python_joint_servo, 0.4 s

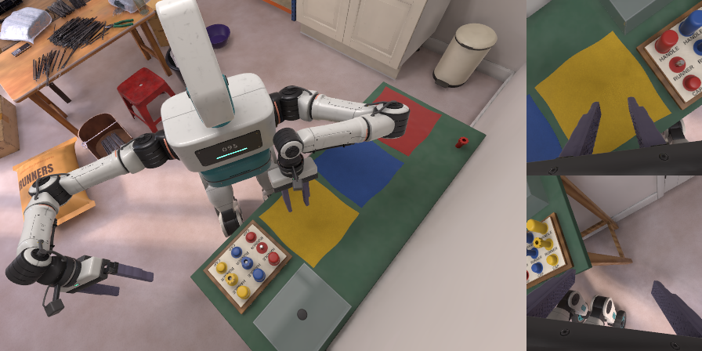R joints 109 85 -85 101 -67 96 -153, 410 -396 910, 19 35 -92, -6 -93 -37, 128. L joints 108 42 -77 132 -78 100 -89, 348 142 895, 27 1 -96, 0 -100 -1, 46. Torso joints 181. Base. Camera 624 16 1702, -45 6 -89, 32 94 -10
right.servo_j([1.909, 1.487, -1.475, 1.760, -1.170, 1.678, -2.667])
right.gripper.move(0.128)
left.servo_j([1.889, 0.738, -1.335, 2.302, -1.365, 1.751, -1.561])
left.gripper.move(0.046)
torso.move(0.181)
base.move(0.000, 0.000, 0.000)

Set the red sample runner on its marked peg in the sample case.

right.servo_j([1.909, 1.487, -1.475, 1.760, -1.171, 1.679, -2.666])
left.servo_j([1.864, 1.070, -1.285, 2.398, -1.356, 1.820, -1.664])
